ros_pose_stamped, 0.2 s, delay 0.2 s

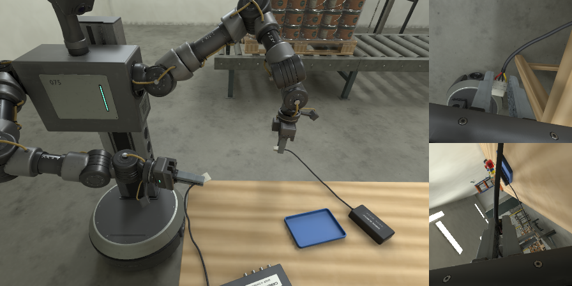R 405 410 91, 14 98 -11, -30 -6 -95, 7. L 199 687 41, 1 0 -100, 99 -15 1, 21. Camera 855 446 599, -77 1 -64, 0 100 1
right_pose: {position: {x: 0.4046, y: 0.4099, z: 0.0914}, orientation: {x: -0.728, y: 0.162, z: 0.050, w: 0.665}}
right_gripper: {position: 0.0073}
left_pose: {position: {x: 0.1995, y: 0.6874, z: 0.0414}, orientation: {x: 0.758, y: 0.652, z: 0.001, w: 0.004}}
left_gripper: {position: 0.0215}

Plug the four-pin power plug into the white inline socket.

right_pose: {position: {x: 0.4049, y: 0.4094, z: 0.0916}, orientation: {x: -0.728, y: 0.163, z: 0.049, w: 0.665}}
right_gripper: {position: 0.0001}
left_pose: {position: {x: 0.1920, y: 0.6170, z: 0.0469}, orientation: {x: 0.712, y: 0.702, z: -0.003, w: 0.006}}
left_gripper: {position: 0.0002}
